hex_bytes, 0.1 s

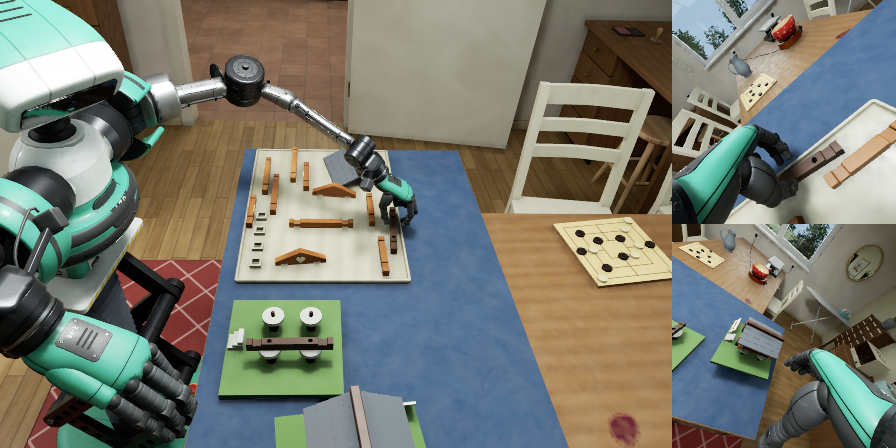R -204 514 309, 0 100 0, 99 0 -13, 96, tips 15 -12 123, 21 106 124, 4 106 125, -13 107 122, -28 104 102. L 178 866 1046, 0 100 0, -100 0 6, 27, tips 15 -26 125, 24 -68 126, 6 -67 125, -10 -41 66, -21 -39 60. Base. Camera 915, 2 64 76, 100 -3 0

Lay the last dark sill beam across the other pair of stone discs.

800800800800800800000800800800800800800800800800800800800800800800808801840800800800B7D800800800800800800800800800800800800800800800800800800
